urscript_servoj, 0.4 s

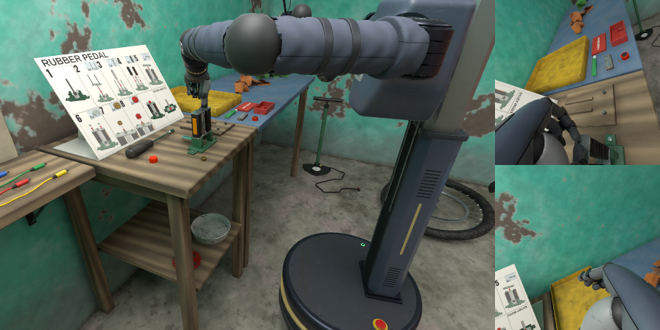R joints 27 53 0 140 35 -89 103, 511 -286 1089, 65 50 -57, 64 -76 7, 96, tips 15 -12 123, 21 106 124, 4 106 125, -13 107 122, -28 104 102. L joints 92 33 -96 88 105 -50 -22, 568 42 918, 0 0 -100, -31 95 0, 0, tips 18 -35 106, 19 -55 108, 7 -45 63, -10 -43 56, -22 -42 51. Torso joints 633. Base. Camera 271 870 1190, 16 -86 -48, -98 -20 3
servoj([0.4663, 0.9190, -0.0064, 2.4354, 0.6136, -1.5589, 1.8001]) # right
rq_move(0) # right
set_thumb([0.015, -0.012, 0.123]) # right
set_index([0.021, 0.106, 0.124]) # right
set_middle([0.004, 0.106, 0.125]) # right
set_ring([-0.013, 0.107, 0.122]) # right
set_little([-0.028, 0.104, 0.102]) # right
servoj([1.6044, 0.5750, -1.6824, 1.5413, 1.8336, -0.8685, -0.3821]) # left
rq_move(254) # left
set_thumb([0.018, -0.035, 0.106]) # left
set_index([0.019, -0.055, 0.108]) # left
set_middle([0.007, -0.045, 0.063]) # left
set_ring([-0.010, -0.043, 0.056]) # left
set_little([-0.022, -0.042, 0.051]) # left
set_torso([0.633])
set_base([0.000, 0.000, 0.0000])

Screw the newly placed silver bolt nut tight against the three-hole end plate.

servoj([1.6447, 0.5926, -1.7403, 1.6140, 1.7008, -0.7979, -0.1125]) # left
rq_move(255) # left
set_thumb([0.018, -0.034, 0.106]) # left
set_index([0.019, -0.056, 0.108]) # left
set_ring([-0.010, -0.044, 0.056]) # left
set_little([-0.021, -0.041, 0.051]) # left
set_base([0.000, 0.000, -0.0003])
